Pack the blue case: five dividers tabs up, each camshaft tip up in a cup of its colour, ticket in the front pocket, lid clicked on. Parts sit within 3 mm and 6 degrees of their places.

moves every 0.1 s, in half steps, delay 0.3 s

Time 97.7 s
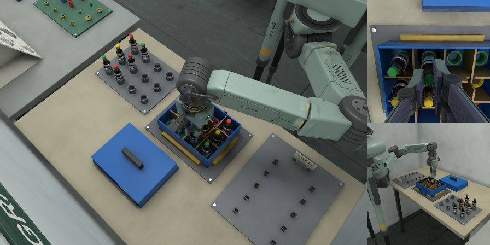C562 R504695345500600500427500568011e591649325

hold
hold
R500500500500500500511
hold
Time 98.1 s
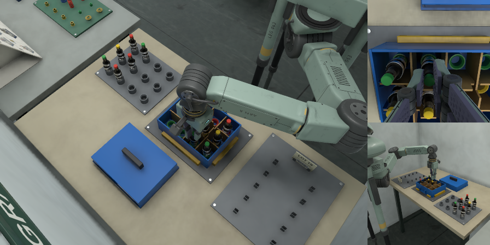C562 R504699345500600500427500568011e591651324

hold
hold
hold
hold
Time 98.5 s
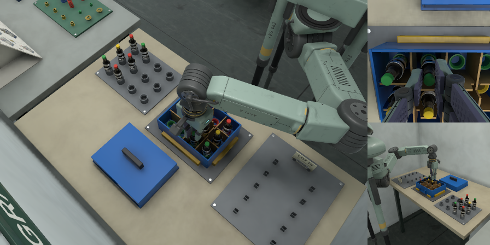C562 R504699345500600500427500568019e591651324

R500488500
R500464500
R492444511500500500508
R478436531
R462448554
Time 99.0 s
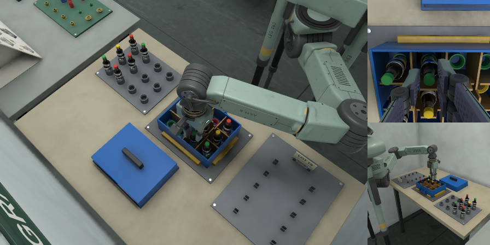C562 R504698345500600500427500568022e591651324

R444474576e429478514
R436496587e416488516
R434504592
R435502594
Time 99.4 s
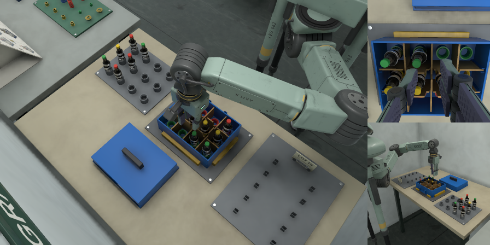C562 R500686351500600500427500568031e585644327

R436502590
R434502592
R434504592
R436504590
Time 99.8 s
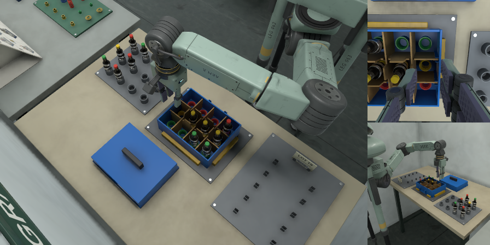C562 R487686370501600500427501568030e567641332

R435502592
R436502588
R436502590e422506562
R436508590e424512566
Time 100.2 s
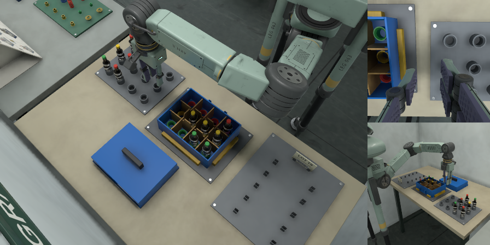C562 R475687387501600500427501568030e548638342

R436518588
R442524579
R457526560
R474520534
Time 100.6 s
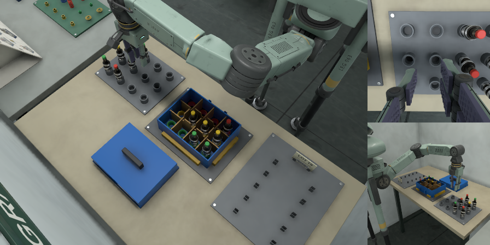C562 R460687409501600500427501568030e531639355

R488510512
R498504502
hold
hold
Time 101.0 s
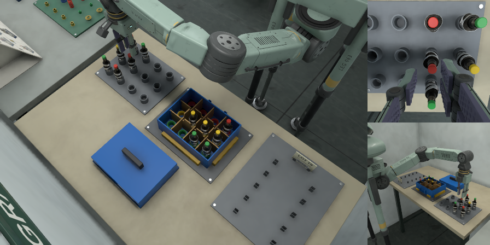C562 R450692422501600500427501568030e520642367

hold
R498516500500500502496
R498532500
R500538498
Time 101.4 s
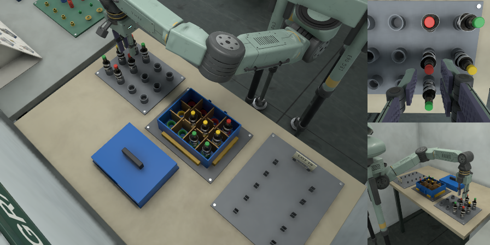C562 R450692423500600500427500568030e520642367

R500530498500500500473
R500518500
hold
R500502500
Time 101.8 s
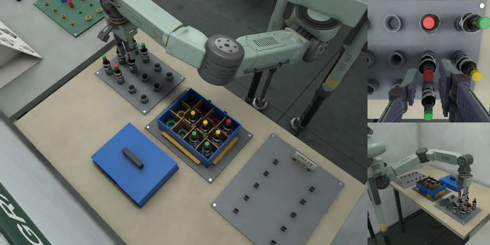C562 R450698423499600500427500568027e520644366

hold
hold
R500486500
R500468500
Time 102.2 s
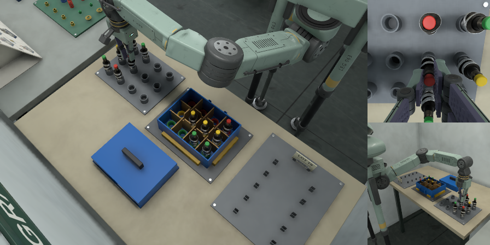C562 R450700423499600500427500568012e520645366

R502436500
R507414495
R526412480
R545428461
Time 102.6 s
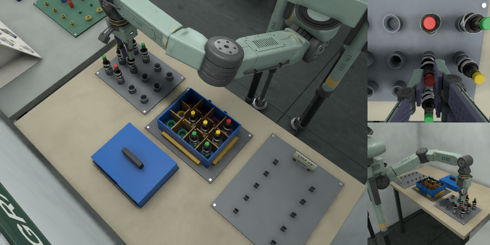C562 R450698422500600500427500568012e520644366

R566456444
R578482436
R582498433
R583502431e577504430
